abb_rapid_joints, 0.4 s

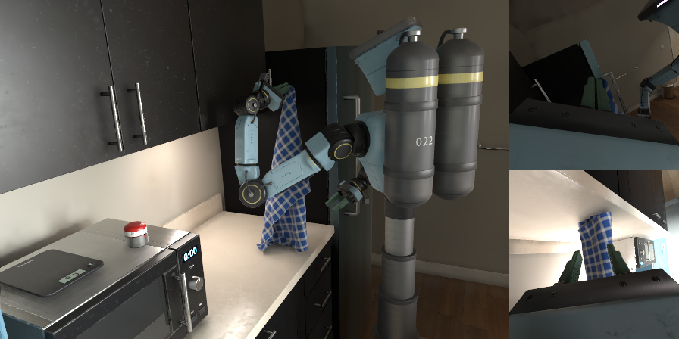R joints 56 26 -97 111 53 -24 -7, 302 111 1066, 2 85 -53, -99 -5 -12, 47. L joints 26 50 44 128 -53 67 -43, 274 306 1580, 43 -88 21, -65 -47 -60, 2. Torso joints 508. Camera -1141 861 1678, 93 -27 -26, -30 -95 -7
T_ROB_R: MoveAbsJ [56.4,26.5,-96.8,110.9,53.1,-23.9,-7.1], vmax, fine, tool0;
T_ROB_R: g_MoveTo 47.0;
T_ROB_L: MoveAbsJ [25.8,50.0,43.7,128.1,-53.2,67.3,-43.1], vmax, fine, tool0;
T_ROB_L: g_MoveTo 1.8;
Set_torso [508.2];

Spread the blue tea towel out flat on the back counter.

T_ROB_R: MoveAbsJ [56.8,24.5,-97.4,108.2,53.4,-26.1,-6.8], vmax, fine, tool0;
T_ROB_L: MoveAbsJ [19.4,41.7,48.0,132.4,-48.4,73.0,-43.3], vmax, fine, tool0;
T_ROB_L: g_MoveTo 2.6;
